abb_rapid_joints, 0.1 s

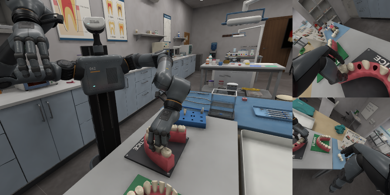R joints 62 74 -18 116 77 -103 47, 548 -261 365, 0 0 -100, 100 0 0, 96, tips 17 -13 122, 29 106 123, 6 107 125, -18 107 121. L joints 91 36 -90 59 128 -47 -38, 713 27 80, 0 -3 -100, -40 91 -3, 19, tips 16 -22 124, 25 -69 125, 6 -45 64, -14 -43 56. Torso joints 607. Base. Camera 1055 -202 410, -83 45 -33, 49 87 -5
T_ROB_R: MoveAbsJ [61.9,73.6,-18.1,115.6,76.8,-102.6,47.3], vmax, fine, tool0;
T_ROB_R: g_MoveTo 96.0;
T_ROB_R: Set_thumb [16.8,-12.7,121.9];
T_ROB_R: Set_index [29.1,106.0,123.5];
T_ROB_R: Set_middle [5.6,107.0,124.6];
T_ROB_R: Set_ring [-18.0,106.8,121.1];
T_ROB_L: MoveAbsJ [91.3,36.4,-89.9,59.1,127.9,-47.4,-38.0], vmax, fine, tool0;
T_ROB_L: g_MoveTo 18.6;
T_ROB_L: Set_thumb [16.2,-21.7,123.6];
T_ROB_L: Set_index [25.5,-68.8,125.0];
T_ROB_L: Set_middle [5.6,-44.7,63.7];
T_ROB_L: Set_ring [-13.6,-43.1,56.1];
Set_torso [607.3];
Set_base [0.0,0.0,0.0];

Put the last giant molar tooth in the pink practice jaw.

T_ROB_R: MoveAbsJ [62.2,73.6,-18.1,115.8,76.9,-102.8,47.5], vmax, fine, tool0;
T_ROB_L: MoveAbsJ [93.6,43.7,-91.7,68.3,128.3,-44.8,-34.0], vmax, fine, tool0;
T_ROB_L: g_MoveTo 23.4;
T_ROB_L: Set_thumb [16.8,-19.1,123.6];
T_ROB_L: Set_index [26.4,-73.2,125.0];
T_ROB_L: Set_middle [5.6,-43.7,69.2];
T_ROB_L: Set_ring [-13.6,-40.6,61.1];
